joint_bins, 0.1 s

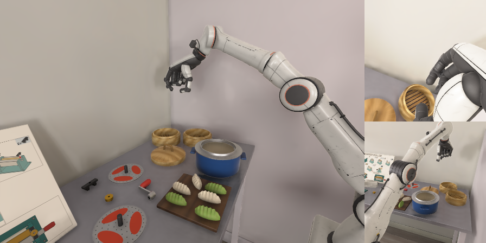R joints 5 34 31 -12 87 -32, 800 17 325, 8 14 -99, 99 9 9, 26, tips 23 34 155, 24 99 156, 9 62 105, -14 57 94, -30 56 85. Torso joints 363. Base. Camera 209 613 428, 65 -70 -29, -73 -68 0

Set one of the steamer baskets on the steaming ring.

128 127 129 128 128 128 48 128 128 128 128 128 128 128 128 128 128 128 128 128 128 128 128 141 131 128
